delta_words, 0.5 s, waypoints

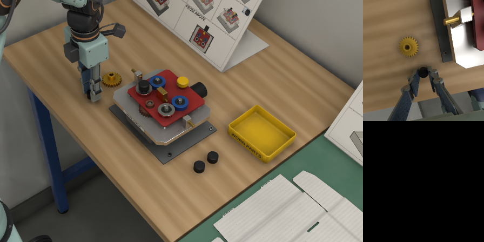R -173 910 885, 0 100 1, 65 1 -76, 25. Base. Camera 939, 4 75 66, 100 -6 0

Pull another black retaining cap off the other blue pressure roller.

R left 1 down 4 tipaway 0 open 15 B500500500
